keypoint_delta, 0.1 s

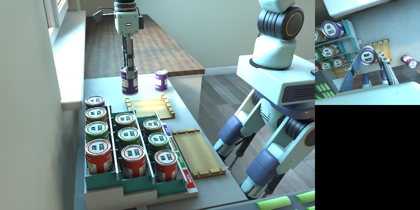R -92 316 820, 0 100 0, -23 0 97, 53. Base. Camera 1299, 0 48 88, 100 0 0

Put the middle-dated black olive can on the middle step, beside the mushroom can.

R493485446497500512503500488 B500500500
